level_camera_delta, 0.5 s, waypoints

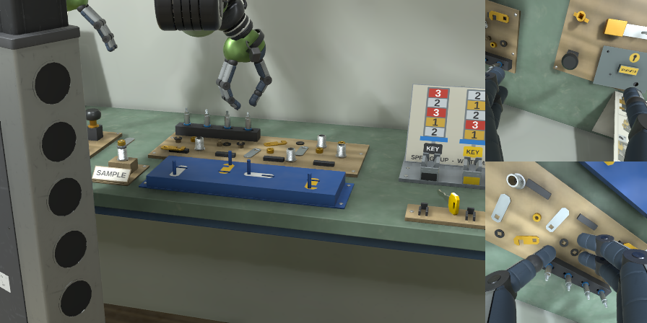R -3 431 1506, -2 100 -1, -93 -2 -37, 24, tips 0 -20 144, 12 21 146, -12 21 146. L -368 337 1614, 14 99 -2, -98 15 10, 126, tips 0 75 145, 12 -74 147, -12 -74 147. Base. Camera 552, -1 35 94, 100 1 0

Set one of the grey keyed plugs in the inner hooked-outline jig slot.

R512528599499500501496t500501501i500498501m500498501 L500500501 B500500500
